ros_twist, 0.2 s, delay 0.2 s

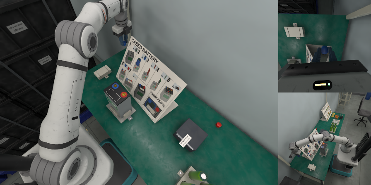R 669 343 992, 0 0 -100, 100 3 0, 24. Base. Camera 228 -207 1537, 37 35 -86, 69 -73 0

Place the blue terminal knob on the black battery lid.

twist: {linear: {x: -0.081, y: -0.068, z: 0.067}, angular: {x: 0.01, y: -0.02, z: 1.49}}
gripper: {position: 0.001}
cmd_vel: {linear: {x: 0.000, y: 0.000}, angular: {z: 0.00}}
